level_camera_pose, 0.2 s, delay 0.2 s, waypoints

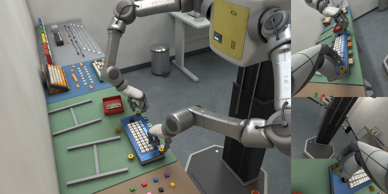R -90 783 1026, 0 100 -1, 98 0 -21, 30, tips 15 28 134, 26 74 136, 7 74 135, -11 43 71. L 14 784 760, 2 100 0, 74 -2 -67, 30, tips 15 -28 134, 26 -74 135, 7 -74 135, -11 -44 71. Base. Camera 854, -4 57 82, 100 7 0
R478696507500600499598500479030t500500500i500500500m500500500r500500500 L504696440502600500574498433030t500500500i500500500m500500500r500500500 B500500500

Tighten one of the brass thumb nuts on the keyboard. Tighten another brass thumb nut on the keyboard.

R478696506500600500577500564030i500499500m500499500r500500499 L504696440500600500599500516030r500500499 B500500501
